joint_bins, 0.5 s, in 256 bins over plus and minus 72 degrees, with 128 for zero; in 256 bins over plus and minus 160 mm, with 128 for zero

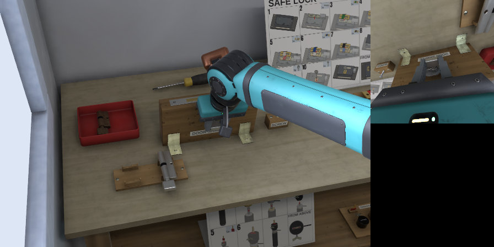R joints 19 -5 108 -10 60 31, 626 -228 89, 24 -24 -94, 72 70 0, 30. Base. Camera 307 473 800, 37 -64 -68, -86 -52 2

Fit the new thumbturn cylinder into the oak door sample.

128 128 127 128 128 128 0 128 128 128
